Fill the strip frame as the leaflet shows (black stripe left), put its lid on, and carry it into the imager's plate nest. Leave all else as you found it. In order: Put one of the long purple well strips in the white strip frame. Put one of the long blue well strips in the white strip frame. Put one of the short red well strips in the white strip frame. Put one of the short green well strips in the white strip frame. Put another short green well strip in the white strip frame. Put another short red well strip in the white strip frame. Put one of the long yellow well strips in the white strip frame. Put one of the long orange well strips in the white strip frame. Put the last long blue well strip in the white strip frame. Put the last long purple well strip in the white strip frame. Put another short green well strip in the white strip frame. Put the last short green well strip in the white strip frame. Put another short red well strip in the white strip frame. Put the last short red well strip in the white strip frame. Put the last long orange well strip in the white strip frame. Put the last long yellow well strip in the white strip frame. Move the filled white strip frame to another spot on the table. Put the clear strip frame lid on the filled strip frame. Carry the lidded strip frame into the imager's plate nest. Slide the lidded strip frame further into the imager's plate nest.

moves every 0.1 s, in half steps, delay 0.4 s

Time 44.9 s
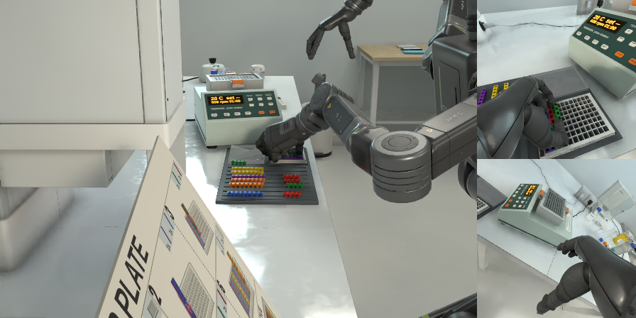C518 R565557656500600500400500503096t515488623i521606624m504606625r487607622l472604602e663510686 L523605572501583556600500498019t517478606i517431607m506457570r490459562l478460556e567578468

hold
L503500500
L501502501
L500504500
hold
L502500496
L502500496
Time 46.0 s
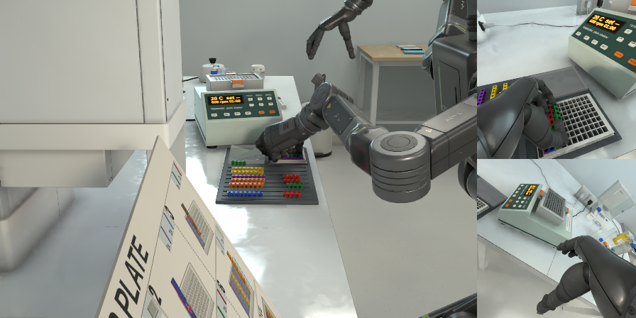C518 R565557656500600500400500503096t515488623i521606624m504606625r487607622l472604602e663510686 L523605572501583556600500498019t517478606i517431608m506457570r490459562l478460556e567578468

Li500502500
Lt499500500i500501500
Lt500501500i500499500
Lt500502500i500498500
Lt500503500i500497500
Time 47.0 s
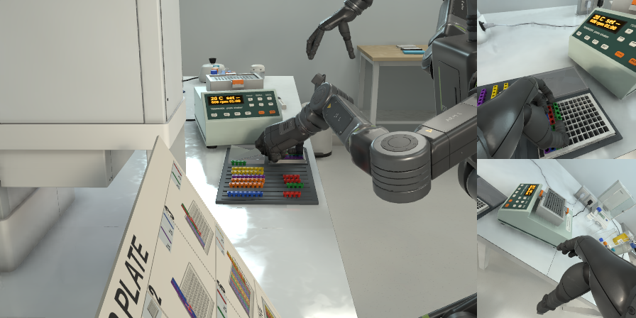C518 R565557656500600500400500503096t515488623i521606624m504606625r487607622l472604602e663510686 L523606572501583555600500498022t517480606i517430607m506457570r490459562l478460556e567578468

L501498499i500501500m500500502l501500501
L501490499t498503500i500502500
L501486499494500500500
L501486501482500501500t499500499l500501501
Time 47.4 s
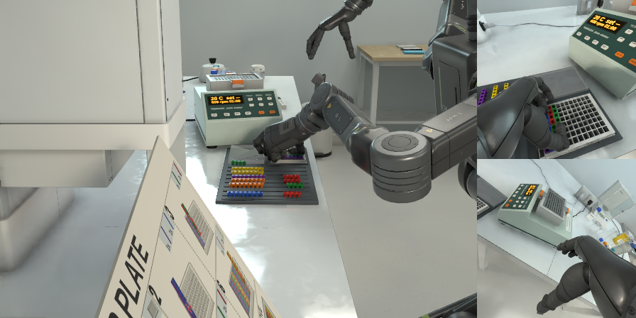C518 R565557656500600500400500503096t515488623i521606624m504606625r487607622l472604602e663510686 L523605572501583556600500498030t517484607i516422607m506457572r490460564l478460558e567578468

L501488501472500502500t501497499
L501488501466502502500
L501488499465502503500t501497499e469454540
L500486497463502502500
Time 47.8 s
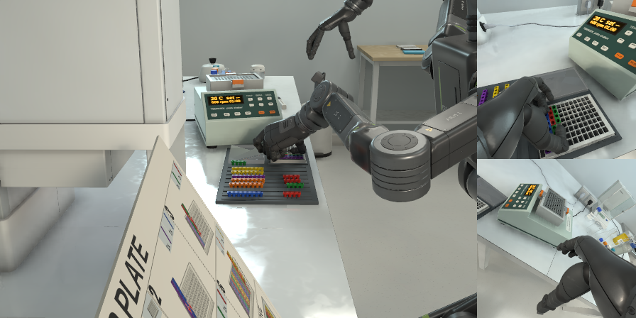C518 R565557656500600500400500503096t515488623i521606624m504606625r487607622l472604602e662510686 L523604571501584555600500498032t515486608i516423607m506457574r490460566l479460558e566577468

L500486497465502500500
L500488497465500500500
L503490500466500502500
L501492501466502502500
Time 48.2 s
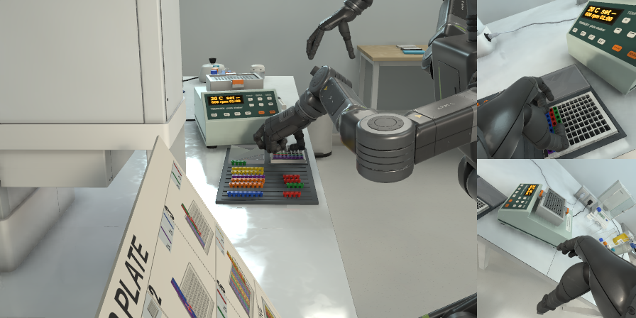C518 R565557656500600500400500503096t515488623i521606624m504606625r487607622l472604602e663510686 L523603571501593536600500497029t516483607i516423607m506457574r490460566l478461559e561570475

L501494501472502502500
hold
hold
hold
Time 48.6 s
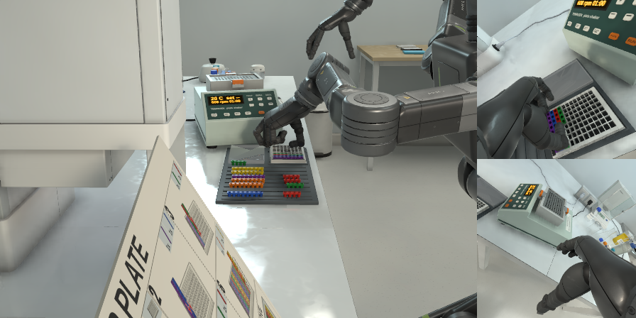C518 R565557656500600500400500503096t515488623i521606624m504606625r487607622l472604602e663510686 L523601570500599513600500497028t516482606i516423607m506457574r490460566l478461559e556562484

L504500477500500500500
L506502456
L508504429e525498433
L510504414
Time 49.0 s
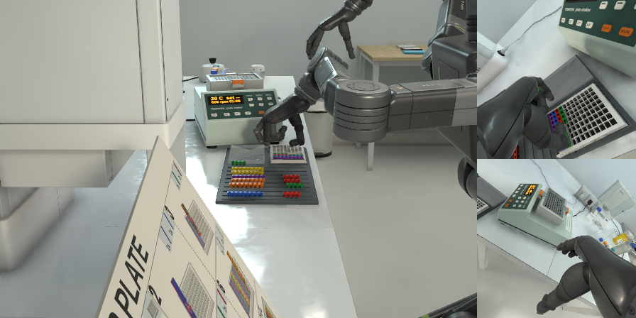C518 R565557657500600500400500503096t515488623i521606624m504606625r487607622l472604602e662510685 L523601570500600500600500496028t516482606i516423607m506457574r490460566l478461559e554559489

L510504403
L512506398
L510506403
L510508411
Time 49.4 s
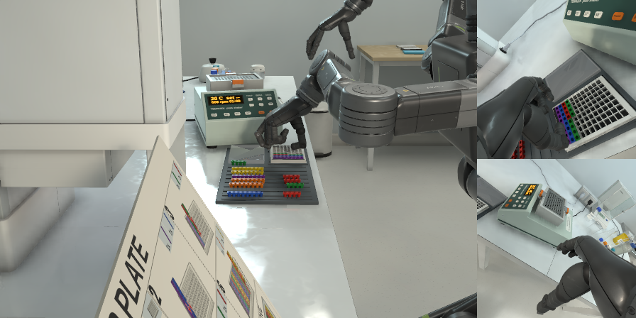C518 R565557657500600500400500503096t515488623i521606624m504606625r487607622l472604602e662510685 L524601563500600500600500496028t516482606i516423607m506457574r490460566l478461559e556560482

L508510429e549500441
L506510448
L502504470
hold
